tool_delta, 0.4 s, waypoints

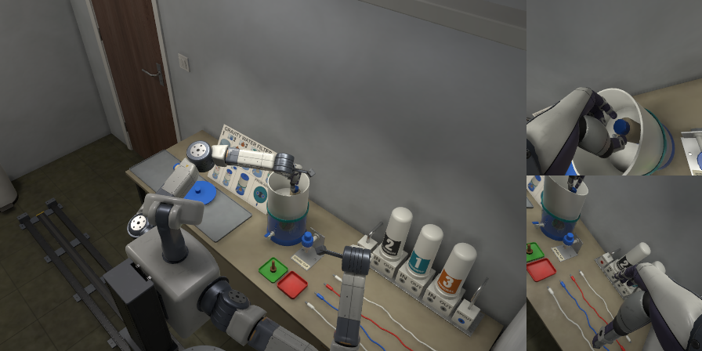R 263 1115 781, 0 100 0, 37 0 93, 96, tips 15 -12 123, 21 106 124, 4 106 125, -13 107 122, -28 104 102. L 121 1202 1263, 1 100 0, -38 0 -93, 19, tips 15 -23 124, 15 -71 125, 6 -43 74, -10 -40 66, -21 -39 60. Base. Camera 1519, -1 67 74, 100 1 0

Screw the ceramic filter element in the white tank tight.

R500500500500500500500t500500500 L501501509500500412493t500494500i500505500m500500500r500500500l500500500 B500500500
